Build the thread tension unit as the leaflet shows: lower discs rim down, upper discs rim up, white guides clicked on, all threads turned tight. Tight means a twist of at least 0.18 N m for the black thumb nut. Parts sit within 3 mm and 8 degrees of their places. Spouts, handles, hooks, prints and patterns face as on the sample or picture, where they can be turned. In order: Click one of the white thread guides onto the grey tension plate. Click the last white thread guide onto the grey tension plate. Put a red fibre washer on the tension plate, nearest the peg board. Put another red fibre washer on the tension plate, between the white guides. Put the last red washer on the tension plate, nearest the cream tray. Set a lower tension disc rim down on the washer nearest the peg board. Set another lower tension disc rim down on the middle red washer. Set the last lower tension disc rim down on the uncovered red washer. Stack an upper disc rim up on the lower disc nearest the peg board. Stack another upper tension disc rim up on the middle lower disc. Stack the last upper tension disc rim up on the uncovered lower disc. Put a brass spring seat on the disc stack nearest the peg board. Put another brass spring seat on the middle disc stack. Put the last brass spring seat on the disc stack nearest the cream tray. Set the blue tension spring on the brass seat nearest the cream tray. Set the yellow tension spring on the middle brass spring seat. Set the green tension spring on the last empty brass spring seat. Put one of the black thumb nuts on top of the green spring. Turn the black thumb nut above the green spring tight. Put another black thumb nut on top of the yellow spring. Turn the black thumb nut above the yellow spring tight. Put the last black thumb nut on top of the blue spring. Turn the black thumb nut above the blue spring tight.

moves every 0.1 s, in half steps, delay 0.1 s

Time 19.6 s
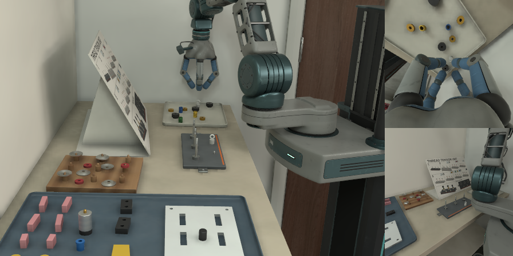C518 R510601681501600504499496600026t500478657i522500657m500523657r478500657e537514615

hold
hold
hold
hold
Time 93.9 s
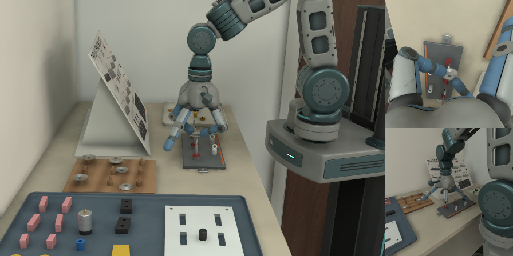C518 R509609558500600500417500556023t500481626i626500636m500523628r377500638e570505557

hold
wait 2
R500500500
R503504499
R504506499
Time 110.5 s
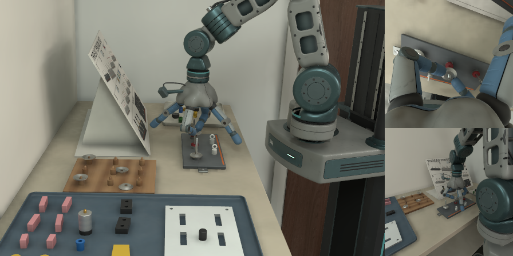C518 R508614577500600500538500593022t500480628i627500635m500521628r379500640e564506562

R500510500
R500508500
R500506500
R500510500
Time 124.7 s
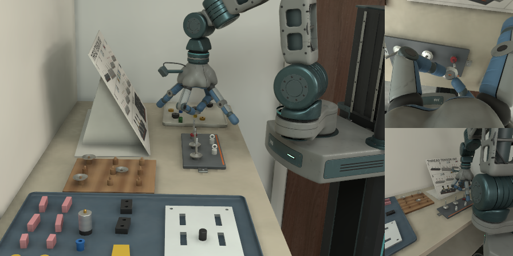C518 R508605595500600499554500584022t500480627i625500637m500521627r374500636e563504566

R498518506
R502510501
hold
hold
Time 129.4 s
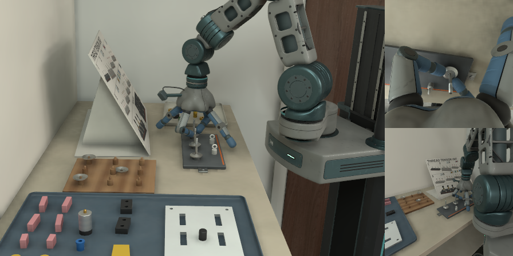C518 R507622597500600500554500584025t500478627i625500637m500522627r374500636e554508571

R500496500i499500501r501500501
R500484500
R500470500t500498500r502500502
R500456500r501500501
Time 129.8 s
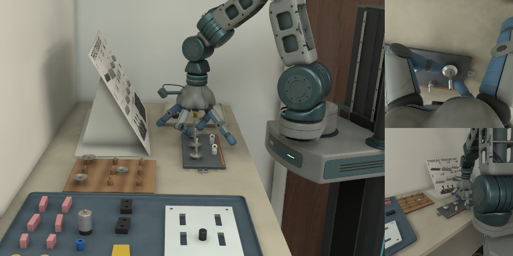C518 R507620597500600500554500584041t500470628i625500637m500530627r375500637e555507571

R501450498
R501454490
R501466479
R501478460501494498500
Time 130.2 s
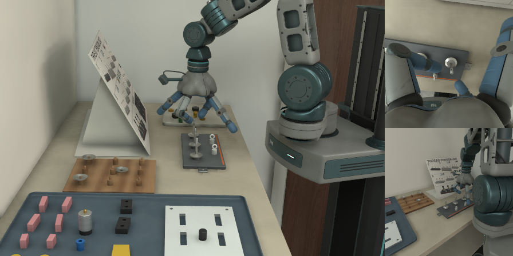C518 R508610596499600500554500584042t500469628i624500638m500530627r376500638e560505567

R504484442500486500500
R507488420498470499500
R506492405498454499500
R507496398500440500500
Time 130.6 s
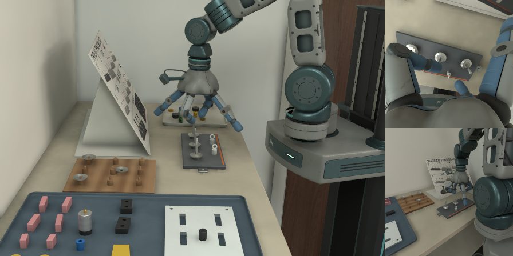C518 R509607582500600500540500592042t500469628i624500638m500530627r376500638e566504563

R507496396500432500500
R505494396500428500500
R500494400498430499500
R495496413498440499500
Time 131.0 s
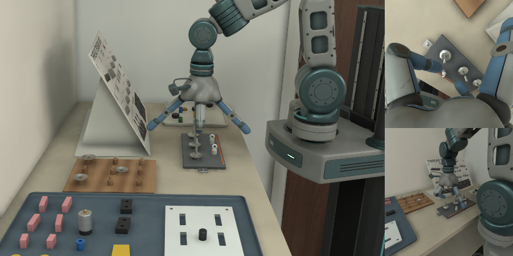C518 R510606559500600501491499600042t500469628i624500638m500530627r376500638e572504558

R489496430498452499500
R479494446498460499500
R467494456500460500500
R449496458500454500500
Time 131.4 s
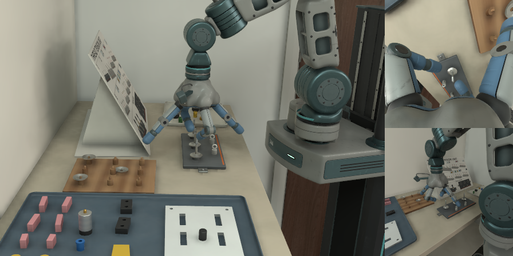C518 R507604545500600500456500590042t500469628i624500638m500530627r376500638e570505555

R435496456498446499500e443518482
R422496451498438499500
R414498450499432502500
R407498452499430502500
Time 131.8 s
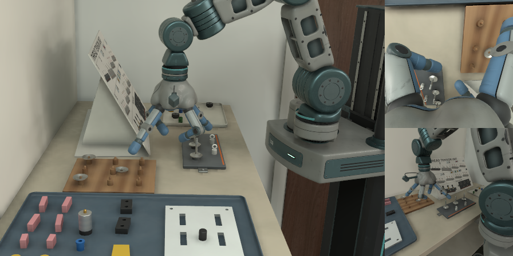C518 R492603535501600501423500564042t500469628i624500638m500530627r376500638e558508551

R405498451497428501500
R407498452497428501500
R406498454499430502500
R406498454499430502500
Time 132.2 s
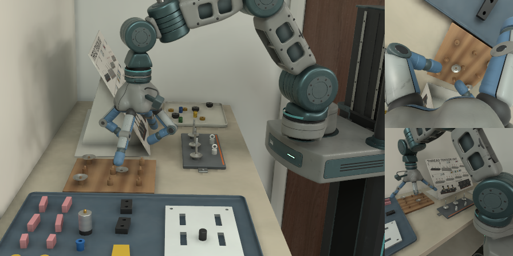C518 R474603526501600500402501522042t500469628i624500638m500530627r376500638e539515547

R409498453499432502500
R415502457497446501500
R424506462497462501500
R438510472499476502500
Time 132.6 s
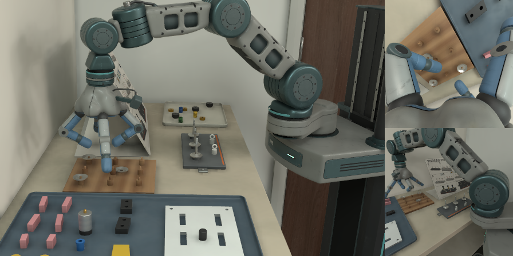C518 R453603515501600500404501471042t500469628i624500638m500530627r376500638e521527543

R453516477499488502500
R472520484
R484520492
R492512497
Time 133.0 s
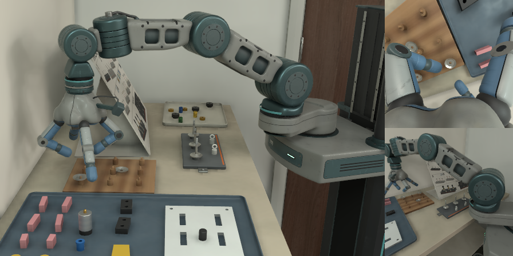C518 R445607511500600501407501463042t500469628i624500638m500530627r376500638e510538542

R498504499500498500500
hold
hold
hold
R498512499
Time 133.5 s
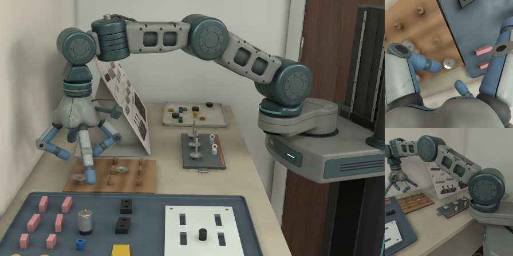C518 R444608510500600501407501463042t500469628i624500638m500530627r376500638e509540542

R497526501
R499542502
R500546500497500501500e502514494
R500538500e501512496
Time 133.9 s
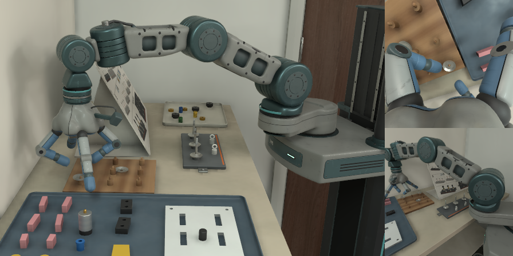C518 R444613511501600501407501463042t500469628i624500638m500530627r376500638e508541541

R500526500
R499516502
R500512500
hold
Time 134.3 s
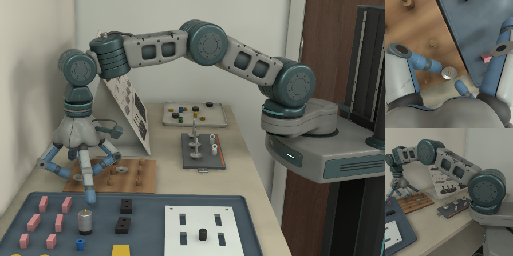C518 R444619511500600500407500463042t500469628i624500638m500530627r376500638e509543541

R500502500
hold
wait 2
Rt500505499m500495500
hold
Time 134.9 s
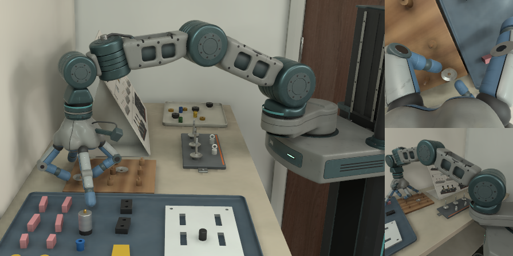C518 R444620510500600499407500463042t500469628i624500638m500530627r376500638e509543541

Rt500505500m500495500
Rt500505500m500495500
Rt500505500m500495500
Rt500505500m500495500
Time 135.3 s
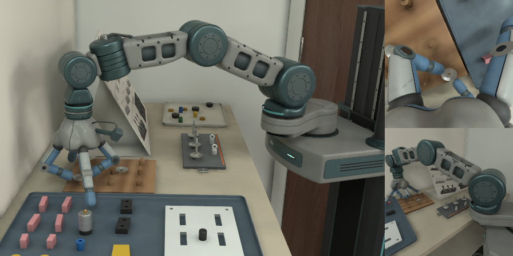C518 R444620510500600499407500463029t500476627i624500638m500524627r376500638e509543541

Rt500505500m500495500
Rt500500499m500499500
Rt500501498i497500503m500498497r502500502
Ri494500505m500498497r504500504
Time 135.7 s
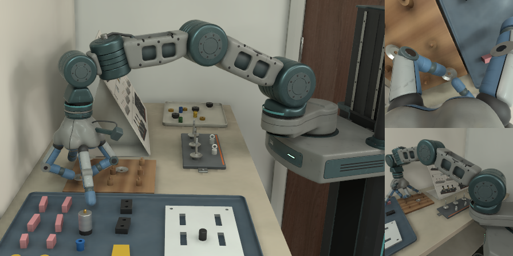C518 R444620510500600499407500463023t500479627i624500638m500521627r376500638e509543541

Rt500502499i493500506m500497498r505500505
Ri494500505r505500504
Rt500503499i493500505m500496498r505500504
Ri493500505r505500504
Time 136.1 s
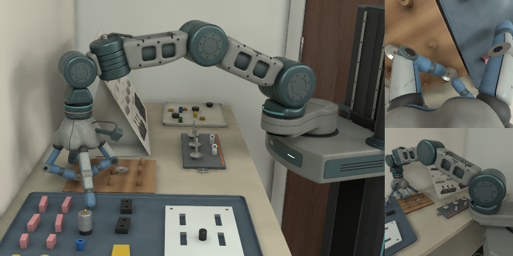C518 R444620510500600499407500463023t500479626i618500644m500521627r381500643e509543541

Ri493500505m500495497r507500505
Ri505500496r498500498
Ri506500495r498500498
Ri506500496
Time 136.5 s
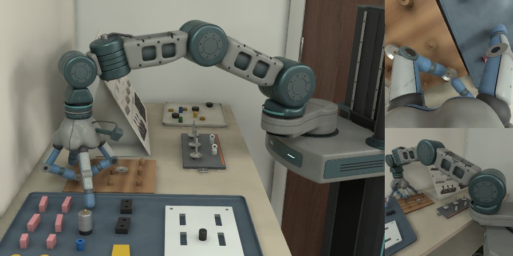C518 R444620511500600500407500462022t500479627i614500646m500521627r384500644e509543541

Ri506500496r497500497
Ri505500496r496500496
Ri502500498r495500496
Ri502500498r494500495
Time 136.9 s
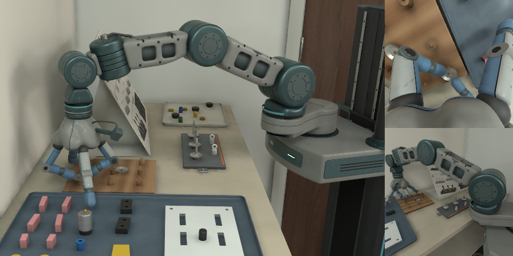C518 R444620510500600500407500463022t500479627i621500641m500521627r380500641e509543541

hold
hold
hold
R500494500
R500486500
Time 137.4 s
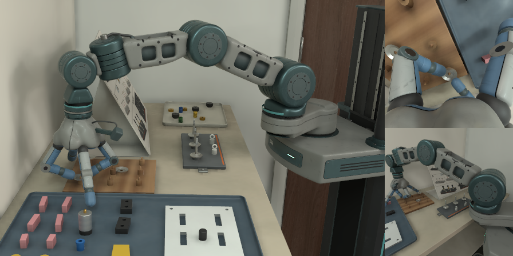C518 R444620510500600500407500463022t500479627i622500639m500521627r375500637e509543541

R505474504500502500500
R516468508500504500500
R534470517500512500500
R551476524500524500500
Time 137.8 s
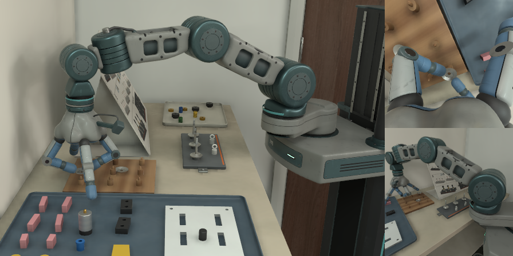C518 R445615511500600499407500464022t500479627i623500639m500521627r375500637e510540541

R568482537502540501500
R579486545503552499500
R590488551501560498500
R593488554501564498500
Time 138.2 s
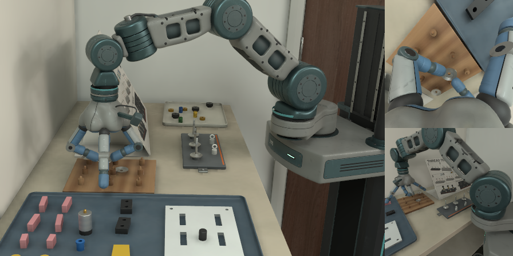C518 R459611518499600500400499490022t500479627i623500639m500521627r375500637e524526543

R593488561501564498500
R590488564503562499500
R587488567503556499500
R585486571501546498500e580468524
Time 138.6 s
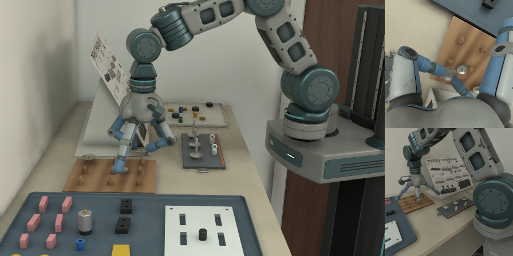C518 R478609531499600500407499537022t500479627i623500639m500521627r375500637e542514549

R585486573501526498500e580472524
R582488574e577474523
R573492569
R565494561
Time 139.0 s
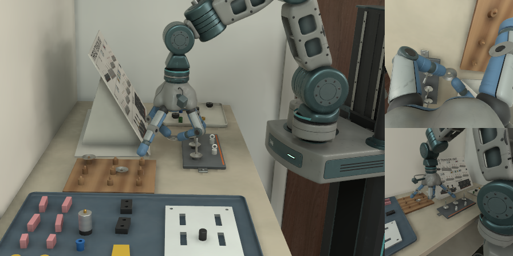C518 R497606546499600500417499556022t500479627i623500639m500521627r375500637e561507554

R552500546
R534506531
R517512519
R507514509
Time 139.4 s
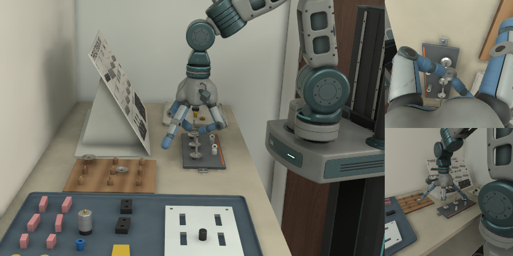C518 R507606556499600500417499556022t500479627i623500639m500521627r375500637e571504557

R503510503501500498500
hold
hold
hold
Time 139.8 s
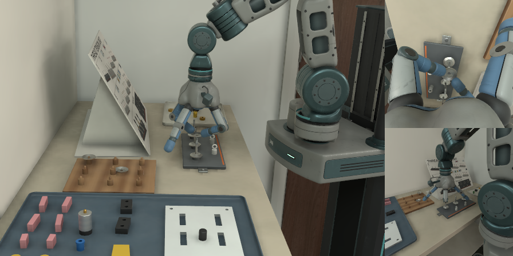C518 R509608558500600500417500556022t500479627i623500639m500521627r375500637e570505557

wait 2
R499504502
R501506503
R501508503
R500506500
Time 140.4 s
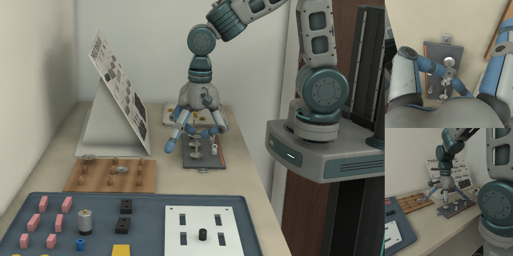C518 R509609558500600500417500556022t500479627i623500639m500521627r375500637e570505557

R500506500
R500508500
R500510500
R500510500
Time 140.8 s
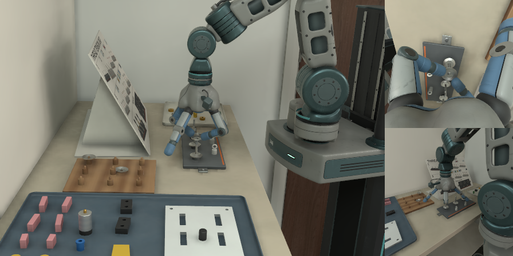C518 R509610558500600500417500556022t500479627i623500639m500521627r375500637e569505557

R500512500
R500512500
R500512500
R500510500
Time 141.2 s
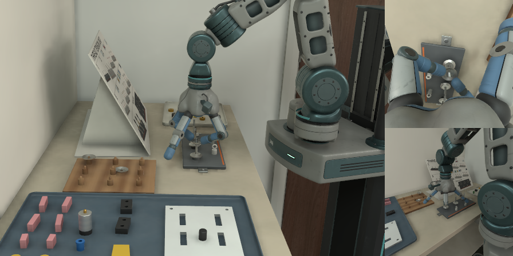C518 R509613558500600500417500556022t500479627i623500639m500521627r375500637e567505557

R500508500
R500508500
R500510500
R500510500
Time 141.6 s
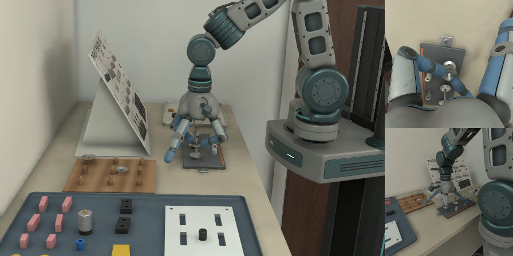C518 R509615558500600500417500556022t500479627i623500639m500521627r375500637e566506557

R500510500
R500510500
R500512500
R500512500
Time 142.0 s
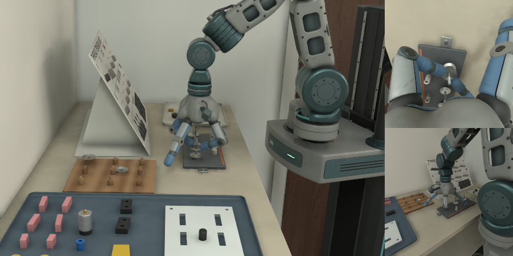C518 R509618558500600500417500556022t500479627i623500639m500521627r375500637e564506557

R500510500
R500510500
R500508500
R500506500
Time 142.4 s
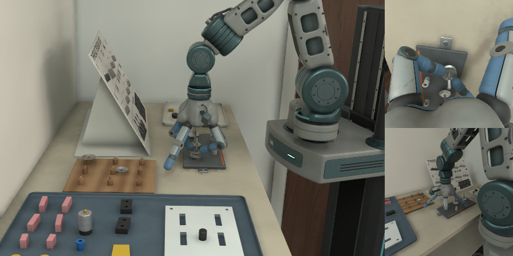C518 R509620558500600500417500556022t500479627i623500639m500521627r375500637e563506557

hold
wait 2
Ri502500498m500496497r499500499
R500498500t500501499i501500499m500499499
Rt500499500i499500500m500501500r501500500
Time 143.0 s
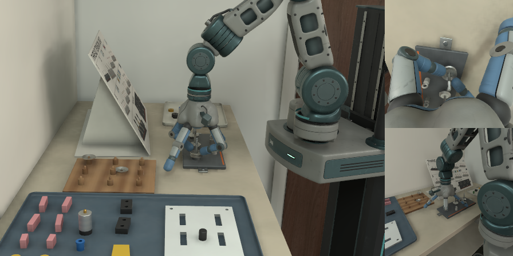C518 R509620558500600500417500556022t500479627i623500639m500521627r375500637e562507557

R500496500t500497500i499500501m500503500r501500500
Rt500494500m500505500
R500494500t500491500i501500500m500509500r500500501
R500482500r498500499
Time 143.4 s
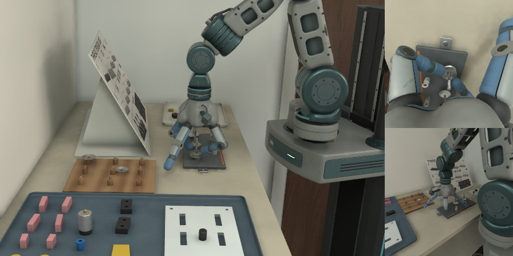C518 R509620558500600500417500556027t500477627i623500639m500523627r377500638e563506557

R500468500t500496501i501500499r499500500
R500456500
R494452498500502500500
R481460489500506500500
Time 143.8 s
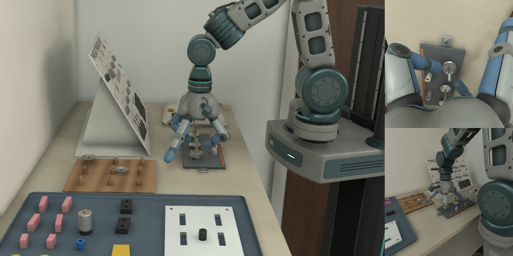C518 R509614558500600500417500556041t500470628i624500638m500530627r375500638e567505557

R465472479500516500500
R444484465497534501500
R431492456497554501500
R421496446497566503500
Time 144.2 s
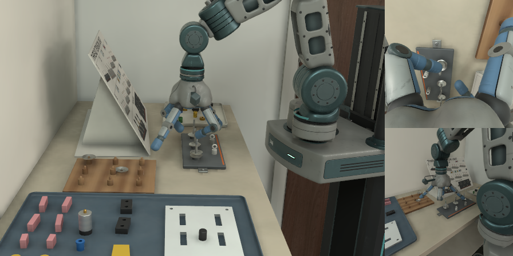C518 R502607553499600500425500566042t500470628i624500638m500530627r376500638e565506556

R415498440496572505500
R414498437498574506500
R413498439498572506500
R416498451498554506500e439538476
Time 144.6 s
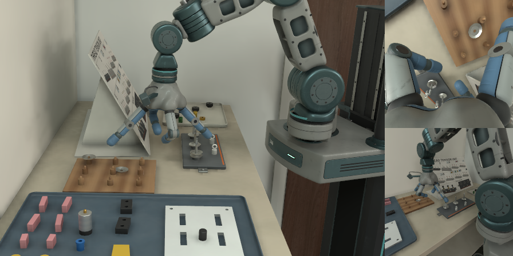C518 R484606541497600500468499595042t500470628i624500638m500530627r376500638e551510552

R422500462499532504500
R435508473
R448516484
R469524493
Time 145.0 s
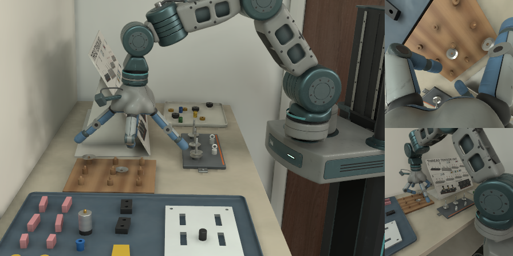C518 R468607532496600501495499600042t500470628i624500638m500530627r376500638e537518548

R486524497
R496516499
R500506500
hold
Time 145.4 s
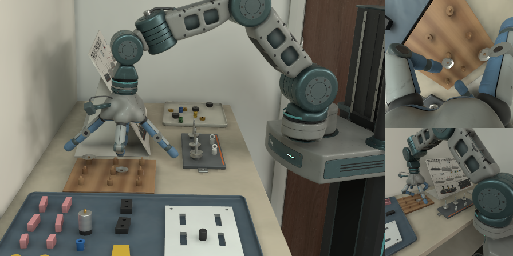C518 R464611531495600500495499600042t500470628i624500638m500530627r376500638e533521547

hold
hold
R500514500
R501528498
R501542498
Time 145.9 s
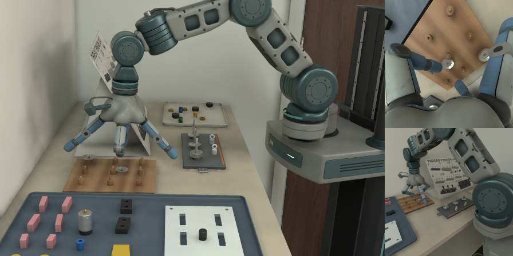C518 R464612531495600500495500600042t500470628i624500638m500530627r376500638e533521547

R500546500
R500538500
R500526500
R500516500
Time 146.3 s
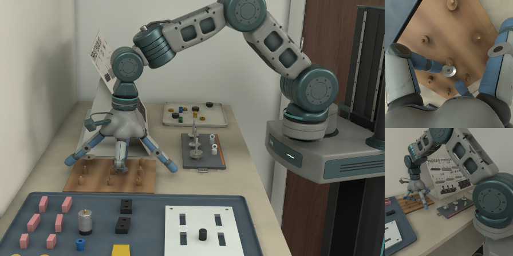C518 R464621531495600500495500600042t500470628i624500638m500530627r376500638e530524547

R500512500
hold
R500502500
hold
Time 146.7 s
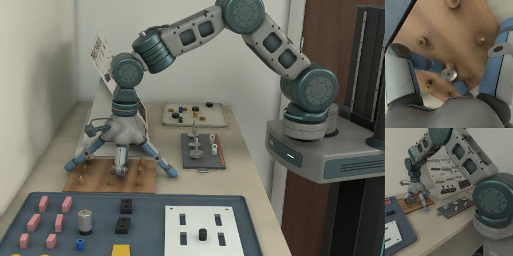C518 R464624531495600500495500600041t500470628i625500638m500530627r375500638e529525546

Ri501500499
hold
Ri499500500
Rt500499500i499500500
hold
Rt500505500m500495501
Rt500505500
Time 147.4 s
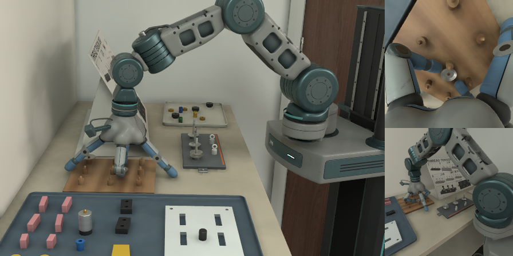C518 R464624531495600500495500600042t500469628i624500638m500530627r375500638e529525546

Rm500495500
Rt500505500m500495500
Rt500505500m500495500
Rt500505500m500495500
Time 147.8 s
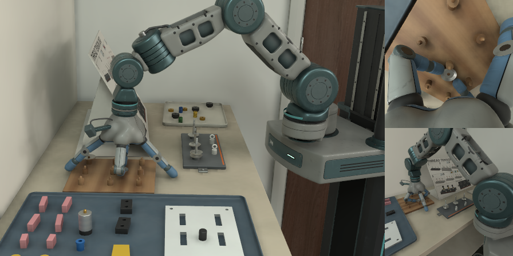C518 R464624531495600500495500600029t500476628i623500638m500524628r375500638e529525546

Rt500501500m500499500
Rt500501498i500500501m500498497r501500501
Rt500501498i498500502m500497497r504500503
Rt500503498i497500503m500496497r505500505
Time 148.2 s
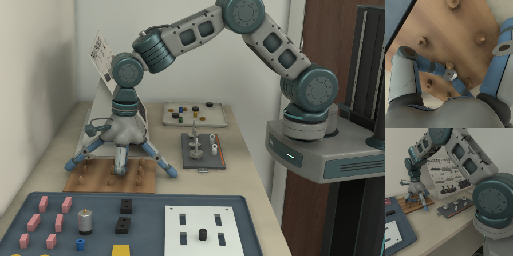C518 R464624531495600500495500600025t500478627i624500638m500522627r376500638e529525546

Rt500502499i493500506m500497499r506500505
Ri494500505r507500506
Ri493500506
Rt500502499m500496498r507500506
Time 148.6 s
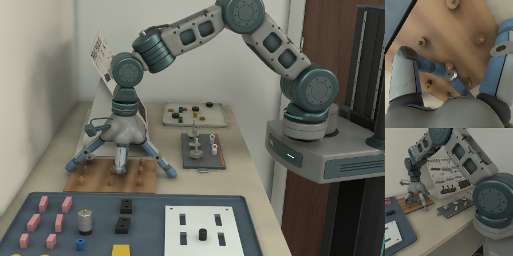C518 R464623531495600500495500600023t500479627i622500640m500521627r378500640e529525546

Ri504500496r496500496
Ri506500495r495500495
Rr495500495
hold
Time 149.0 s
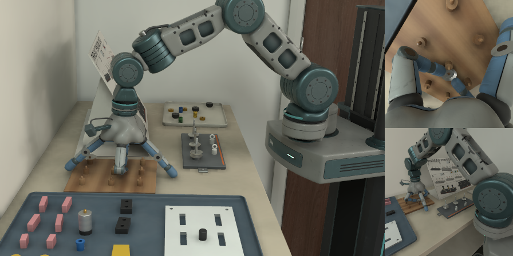C518 R464623531495600500495500600022t500479627i625500637m500521627r375500637e529525546

Ri499500500r500500501
Ri500500499r502500502
hold
hold
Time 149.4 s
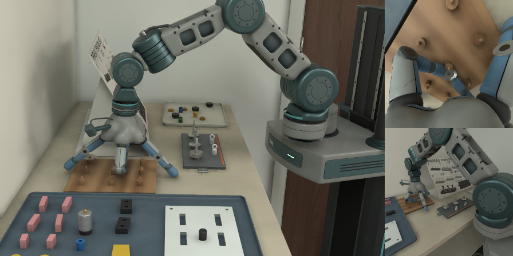C518 R464623531495600500495500600022t500479627i625500637m500521627r375500637e529525546

hold
hold
R499496502
R499486502
R504472501
